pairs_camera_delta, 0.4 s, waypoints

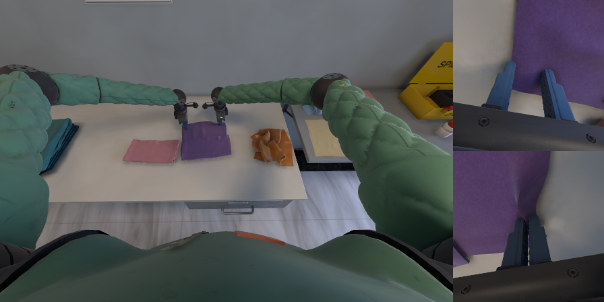R -39 -174 1026, -1 55 84, -15 -83 54, 4. L -252 -157 1015, 0 55 83, 18 82 -54, 32. Base. Head 0 56. Camera 1577, 0 -55 -84

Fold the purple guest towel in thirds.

R: position x=+0 y=+2 z=+2 rotation rx=-0.2 ry=+0.0 rz=-0.2 grip=-4 | L: position x=+0 y=+6 z=-1 rotation rx=-0.1 ry=-0.3 rz=+0.3 grip=-10 | base forward=+0 left=+0 turn_left=+0.0 | head pan=+0.1 tilt=+0.0
